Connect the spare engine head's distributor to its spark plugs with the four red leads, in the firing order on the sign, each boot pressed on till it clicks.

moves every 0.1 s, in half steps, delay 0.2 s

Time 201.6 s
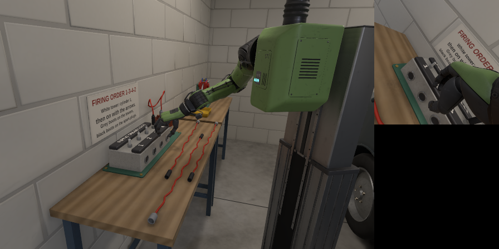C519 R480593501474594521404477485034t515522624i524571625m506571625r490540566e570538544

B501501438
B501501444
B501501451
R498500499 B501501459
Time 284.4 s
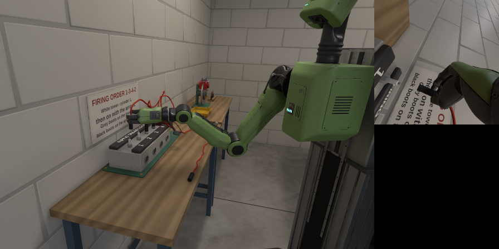C519 R442572481419517556442484420007t515535624i524558626m506556625r490544555e556600486

R494524501
hold
hold
hold
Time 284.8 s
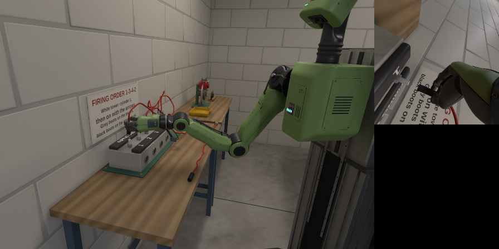C519 R439578481418512555443488418007t515535624i524558626m506556625r490544555e558601486

hold
R498502499502502494500
R500502497503502490500
R500502497
R501504498
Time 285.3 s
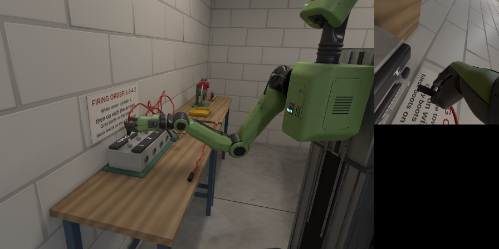C519 R439578481418513556443490418007t515535624i524558626m506556625r490544555e558600485

R500510500
R500512500
R500514500
R500514500
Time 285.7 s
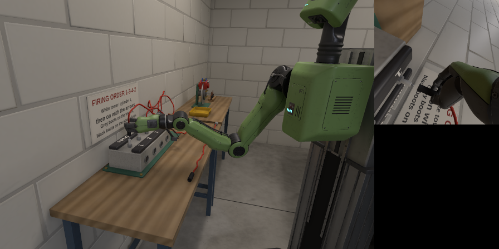C519 R439580481419515556442492419007t514535624i524558626m506556625r490544555e558600485

R500516500
R500518500501500498500
R501518498
R501516498
